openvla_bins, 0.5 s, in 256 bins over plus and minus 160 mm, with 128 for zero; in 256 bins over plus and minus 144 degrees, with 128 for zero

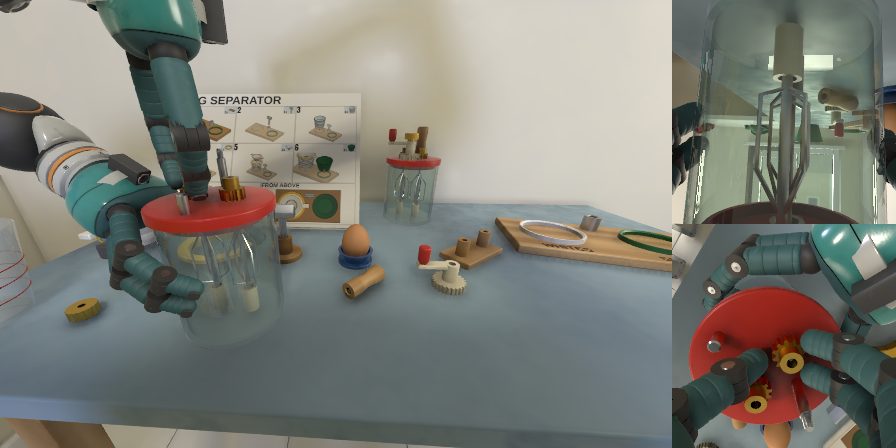R -130 -44 216, -6 88 48, -60 -41 69, 20, tips 0 -19 145, 12 18 147, -12 18 147. L -117 37 249, 84 54 4, 20 -37 91, 98, tips 0 60 146, 12 -55 147, -12 -55 147. Base. Head -6 22. Camera 199, 0 -93 -38

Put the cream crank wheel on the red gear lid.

130 94 115 128 127 128 74 128 122 128 128 134 128 128 134 128 128 128 128 128 128 128 168 128 128 128 128 128 128 128 128 128 128 128 128 128 128
